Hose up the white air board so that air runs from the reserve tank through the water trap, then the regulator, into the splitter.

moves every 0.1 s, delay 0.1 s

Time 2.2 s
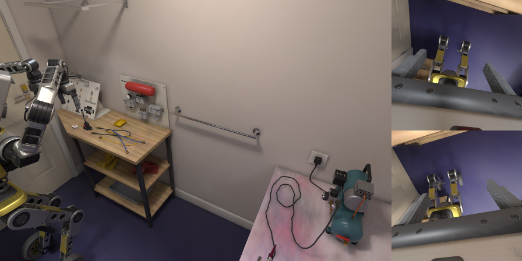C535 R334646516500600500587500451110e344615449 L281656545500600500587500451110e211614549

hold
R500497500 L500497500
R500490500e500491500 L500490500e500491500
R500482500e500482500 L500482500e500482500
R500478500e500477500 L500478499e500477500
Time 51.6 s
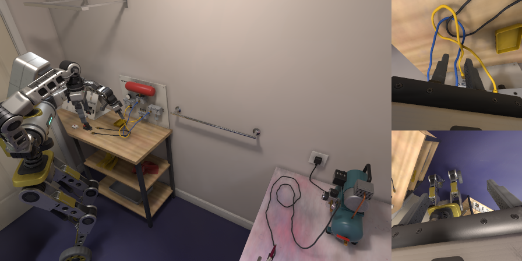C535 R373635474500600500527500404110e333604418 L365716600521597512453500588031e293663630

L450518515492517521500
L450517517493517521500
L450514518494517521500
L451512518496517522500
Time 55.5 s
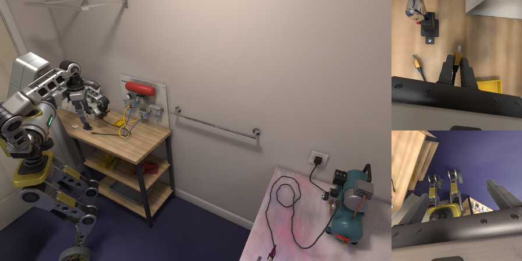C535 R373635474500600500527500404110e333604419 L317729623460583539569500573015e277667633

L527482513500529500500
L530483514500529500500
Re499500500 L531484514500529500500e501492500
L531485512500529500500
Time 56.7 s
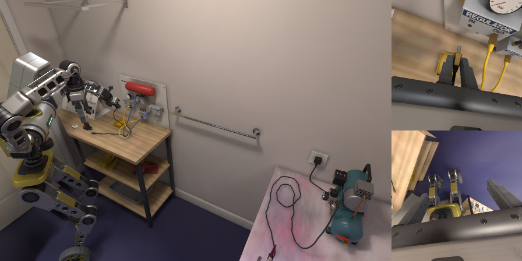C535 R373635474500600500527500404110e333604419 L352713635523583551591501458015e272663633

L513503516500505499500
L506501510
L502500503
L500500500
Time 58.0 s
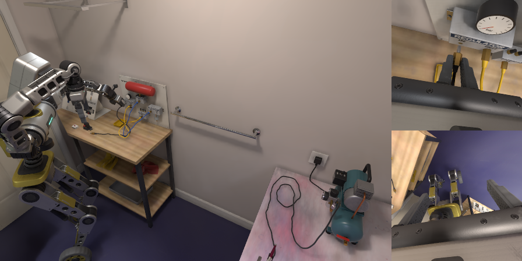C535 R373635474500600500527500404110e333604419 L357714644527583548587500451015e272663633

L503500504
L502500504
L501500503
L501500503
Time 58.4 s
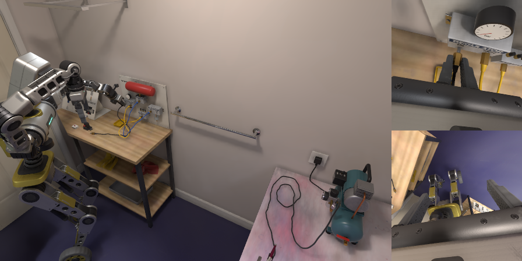C535 R373635474500600500527500404110e333604419 L358714645527584548587500451015e273663633

L501500503
hold
hold
L501500503
L502500505
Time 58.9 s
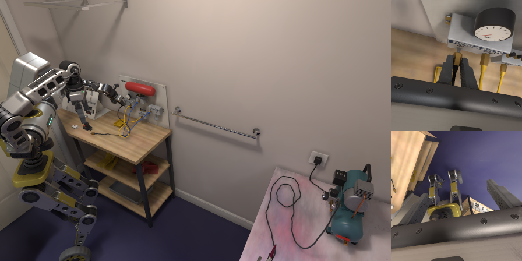C535 R373635473500600500527500404110e333604419 L358714645527584548587500451015e273663633

L503500507501500499500
L504500508502499499500
L504499508502499499500
L505499509502500499500
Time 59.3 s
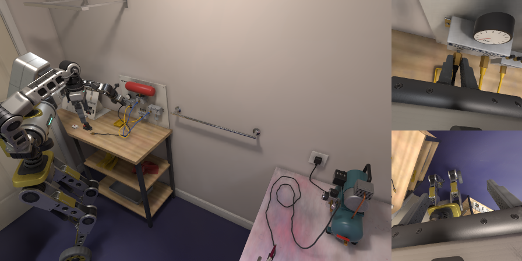C535 R373635473500600500527500404110e333604419 L359714646527583548587500451015e273663633

L505499511
L506499512503500498500
L507499512
hold
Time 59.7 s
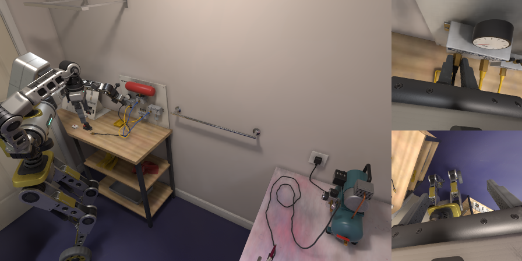C535 R373635473500600500527500404110e333604419 L359714648527583548587501451016e274663633

L504498509
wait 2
L503499506
L502499504502499498500
L500500501501499499500
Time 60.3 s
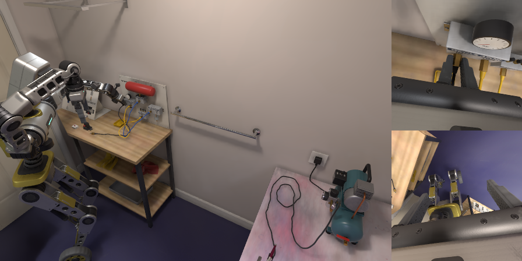C535 R373635473500600500527500404110e333604419 L359714648527583549587501451015e274663633

L499500499500500500500
L499500498
hold
hold
L500500500500500500500
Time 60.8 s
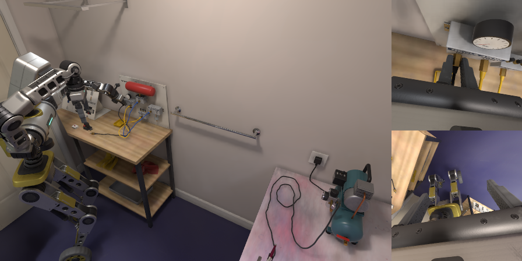C535 R373635474500600500527500404110e333604419 L359714648527583549587500451015e274663633

hold
hold
hold
L499500499500500500515
hold
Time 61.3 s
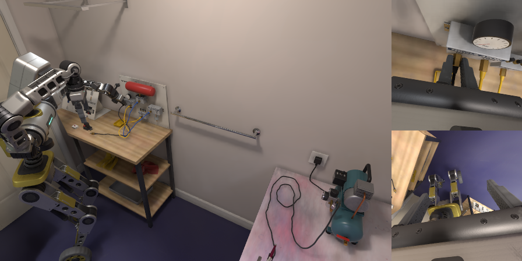C535 R373635474500600500527500404110e333604419 L359714648527583549587500451015e274663633

hold
hold
L499495497
L494482490499499500500
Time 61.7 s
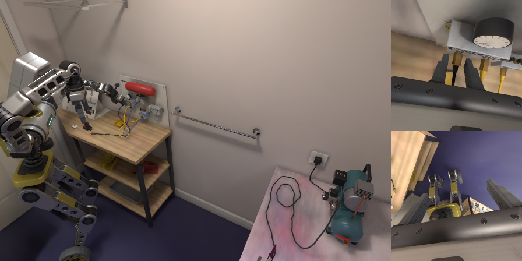C535 R373635474500600500527500404110e333604419 L359714648527583549587501451030e273663633

L487474480499496500500
L478476470500489500500
L471487464501480500500
L467501463501474500500
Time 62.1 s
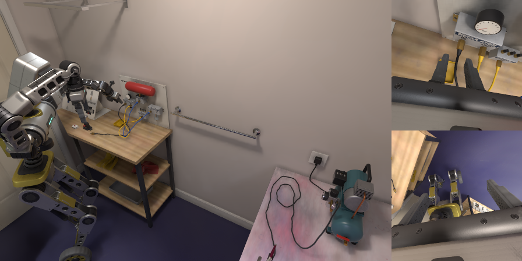C535 R373635474500600500527500404110e333604419 L352705638522583551592500461030e272662633

L467513466500471501500
L468519470500470501500
L470521474500470500500
L472521478500470500500
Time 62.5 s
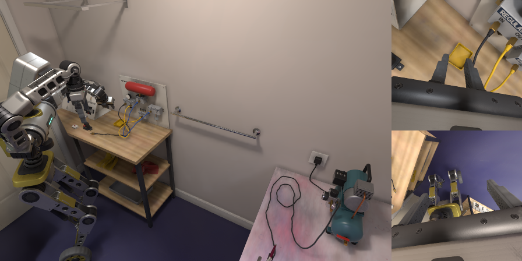C535 R373635474500600500527500404110e333604419 L339710624499583556600500501030e278662633

L474519482500470501500e515504499
L476518485500470501500e513502499
L477516486500471500500e508501500
L477515486499471500500e504501500
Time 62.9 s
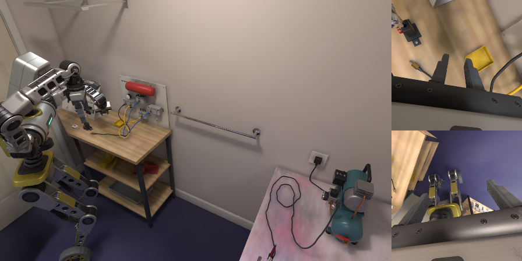C535 R373635474500600500527500404110e333603419 L328718616475582551590500543030e284664632

Re500500501 L478513486499470500500e503495500
L478512485500470500500e501492499
L478512483500471500500
L477512481500471500500
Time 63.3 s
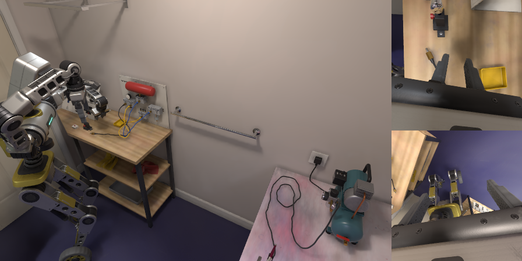C535 R373635474500600500527500404110e333604419 L318724610456583536564500577030e285663632

L477513481500471500500
L479515481500473500500
L482518483500477500500
L488521487500484500500
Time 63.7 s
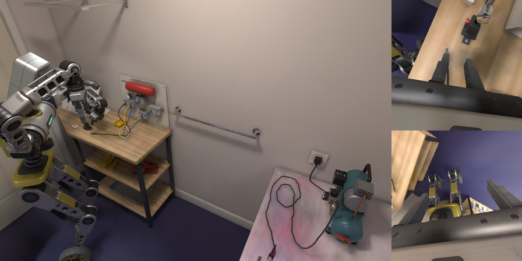C535 R373635474500600500527500404110e333604419 L309730602446583516528500596030e282665632

L493520492500491500500
L497511497
L499503499500499499500
L500500500
